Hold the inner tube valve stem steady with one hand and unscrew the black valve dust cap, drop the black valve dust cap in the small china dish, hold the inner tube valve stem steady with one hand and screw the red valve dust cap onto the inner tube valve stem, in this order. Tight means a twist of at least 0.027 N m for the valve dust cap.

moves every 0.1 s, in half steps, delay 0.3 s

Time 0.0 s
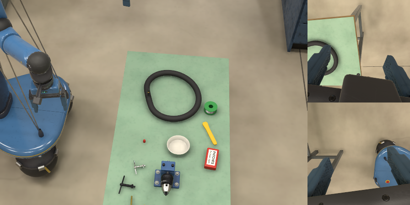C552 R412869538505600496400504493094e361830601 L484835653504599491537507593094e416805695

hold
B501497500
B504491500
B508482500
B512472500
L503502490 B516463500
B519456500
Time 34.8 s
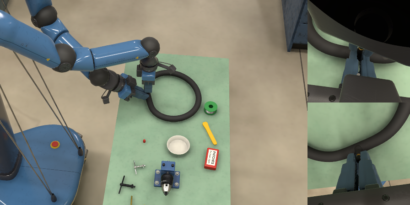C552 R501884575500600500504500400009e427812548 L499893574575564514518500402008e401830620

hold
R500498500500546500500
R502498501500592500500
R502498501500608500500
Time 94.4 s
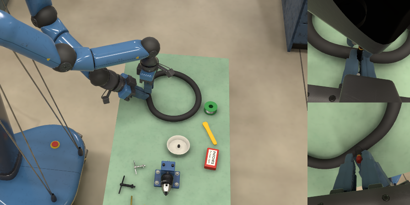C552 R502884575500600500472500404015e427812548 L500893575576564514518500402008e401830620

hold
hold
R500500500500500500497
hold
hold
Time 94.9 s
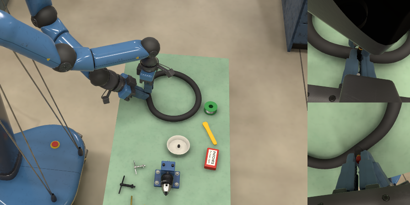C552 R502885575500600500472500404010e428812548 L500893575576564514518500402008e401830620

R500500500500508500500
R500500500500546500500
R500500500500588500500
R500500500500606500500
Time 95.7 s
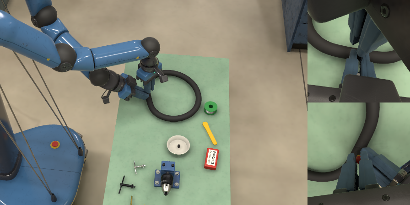C552 R502885575500600500426500433009e428812548 L500893575576564514518500402008e401830620

R502500501500610500500
R502500501501610498500
R502500501501608498500
R502500501500610500500
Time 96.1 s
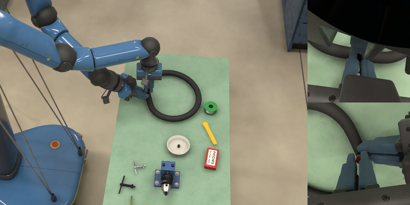C552 R502885575500600500401500510009e428812548 L500893575576564514518500402008e401830620

R502500501500610500500
R500500500501610498500
R500500500501610498500
R500500500500610500500
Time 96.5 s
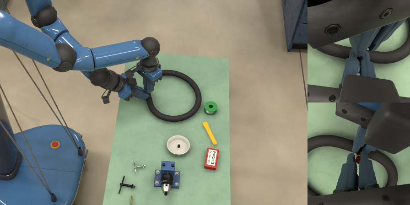C552 R501885575500600500441500581009e428812548 L500893575575564514518500402008e401830620

R500500500500610500500
R501500498501610498500
R501500498501610498500
R501500498500610500500
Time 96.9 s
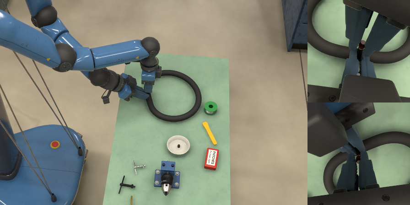C552 R501885575500600500520500598009e428812548 L500893575576564514518500402008e401830620

R501500498500610500500
R501500498500610500500
R500500500500610500500
R498500499500610500500
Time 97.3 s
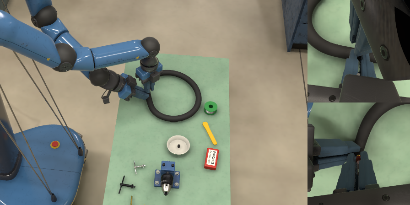C552 R502885575500600500586500551009e428812548 L500893575576564514518500402008e401830620

R498500499498608499500
R498500499498610499500
R498500499500602500506
R500500500500564500500
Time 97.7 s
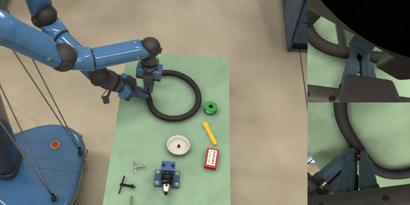C552 R502885575500600500595500470009e428812548 L500893575576564514518500402008e401830620

R500500500500522500500
hold
hold
R500498500
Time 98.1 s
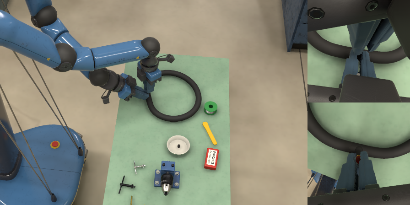C552 R502885575500600500555500416009e428812548 L500893575576564514518500402008e401830620

hold
hold
hold
R500500500500454500500
R500500500500408500500
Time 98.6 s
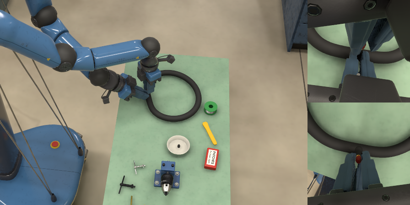C552 R502885575500600500554500416015e428812548 L500893575576564514518500402008e401830620

R500500500500392500500
R500500500500390500500
R500500500500390500500
R500498500500390500500
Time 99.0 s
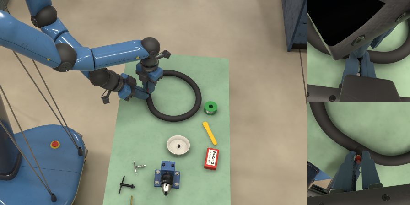C552 R502885575500600500585500447015e428812548 L500893575576564514518500402008e401830620

R500498500500390500500
R499500502500390500500
R499500502500390500500
R500500500500390500500
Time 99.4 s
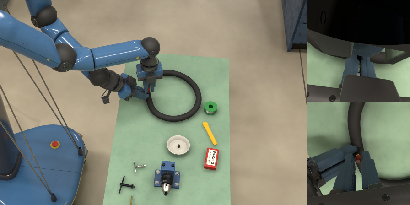C552 R502885575500600500596500528015e428812548 L500893575576564514518500402008e401830620

R500500500499390502500
R500500500499392502500
R500498500500392500500
R500500500500390500500
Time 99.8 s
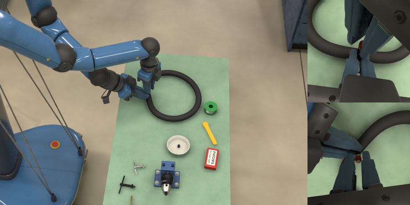C552 R502885575500600500544500590015e428812548 L500893575576564514518500402008e401830620

R500500500500390500500
R500498500500390500500
R498500499500390500500
R500500500500390500500
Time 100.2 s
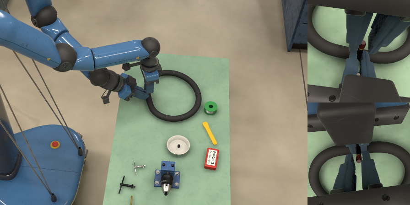C552 R502885575500600500463500593015e428812548 L500893575576564514518500402008e401830620

R500500500500390500500
R500498500500390500500
R500500500500390500500
R500500500500390500500
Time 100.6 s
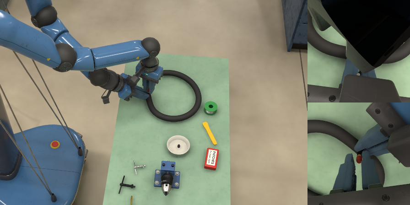C552 R502885575500600500406500535015e428812548 L500893575576564514518500402008e401830620

R500500500500392500500
R499498502500390500500
R499498502500390500500
R500500500500398500500
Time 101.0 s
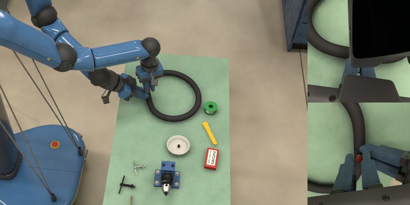C552 R502885575500600500411500454015e428812548 L500893575576564514518500402008e401830620

R500500500500436500500
hold
hold
R500500500500500500495
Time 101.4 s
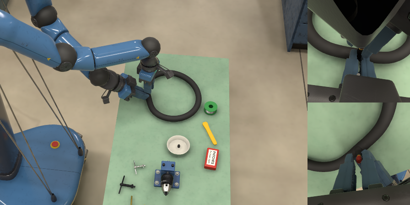C552 R502885575500600500468500405015e428812548 L500893575576564514518500402008e401830620

hold
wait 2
R500500500501500498497
hold
R500500500500508500500
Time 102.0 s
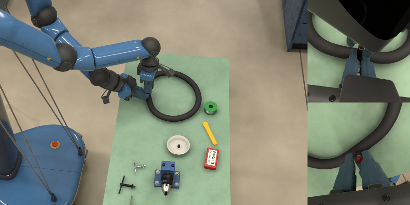C552 R502885575500600500472500404011e428811548 L500893575576564514518500402008e401830620

R500500500500546500497
R500500500500588500500
R500500500500606500500
R500500500500610500500
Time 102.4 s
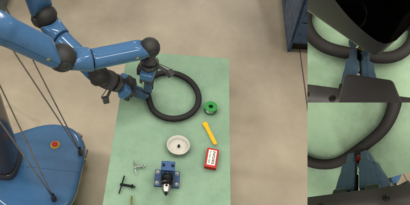C552 R502885575500600500470500405010e428812548 L500893575576564514518500402008e401830620

R500500500500610500500
R500500500500610500500
R500500500500610500500
R502500501500610500500
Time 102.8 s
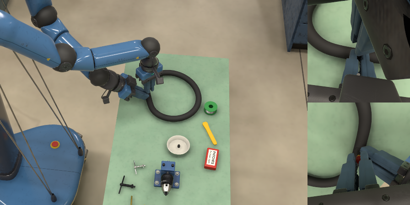C552 R502885575500600500413500450009e428812548 L500893575576564514518500402008e401830620

R502500501501610498500
R502500501501610498500
R502500501500610500500
R502500501500610500500
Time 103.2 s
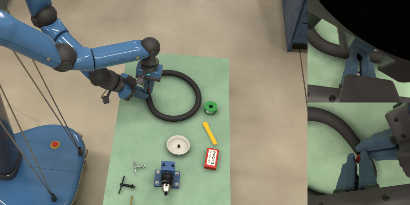C552 R502885575500600500405500531009e428812548 L500893575576564514518500402008e401830620

R500500500501610498500
R500500500501608498500
R500500500500608500500
R500500500500610500500
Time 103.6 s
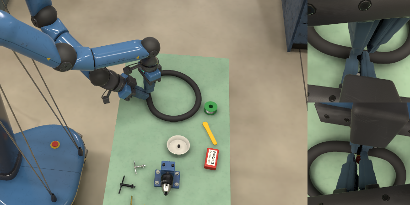C552 R502885575500600499459500591009e428812548 L500893575575564514518500402008e401830620

R501500498501610498500
R501500498501610498500
R501500498500610500500
R501500498500610500500
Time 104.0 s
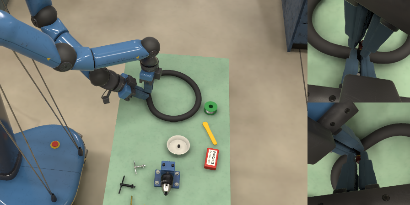C552 R501885575500600499540501592009e428812548 L500893575576564514518500402008e401830620

R501500498501610498500
R500500500501610498500
R500500500500610500500
R498500499500610500500
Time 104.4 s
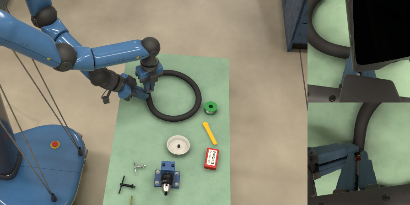C552 R502885575500600500595500532009e428812548 L500893575576564514518500402008e401830620

R498500499500610500500
R498500499500602500506
R498500499500564500500
hold
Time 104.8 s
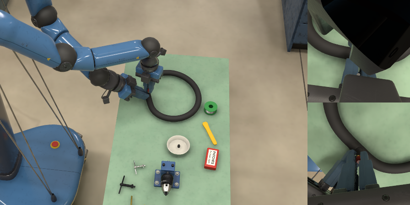C552 R502885575500600500587500451009e428812548 L500893575576564514518500402008e401830620

hold
hold
R502498501500500500500
hold
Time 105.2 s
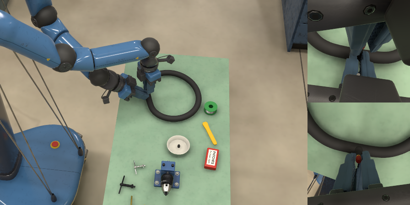C552 R501885575500600500554500416015e427812548 L500893575576564514518500402008e401830620

hold
hold
R500500500500456500500
R500500500500410500500
R500498500500396500500
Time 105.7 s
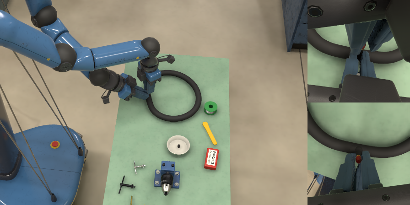C552 R502885575500600500554500416015e428812548 L500893575576564514518500402008e401830620

R500498500500396500500
R500500500500394500500
R499500502500394500500
R499500502500396500500
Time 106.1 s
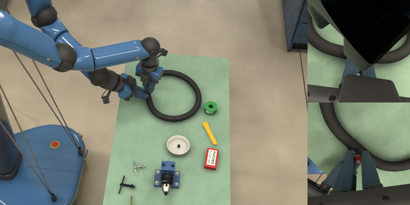C552 R502885575500600500593500463015e428812548 L500893575576564514518500402008e401830620

R498500499500394500500
R498500499500394500500
R500498500500396500500
R500498500500396500500
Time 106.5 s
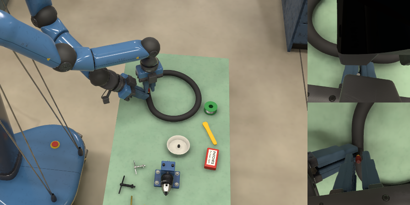C552 R502885575500600500591500541015e428812548 L500893575576564514518500402008e401830620

R500500500498394499500
R500500500498394499500
R500500500500396500500
R500500500499396502500
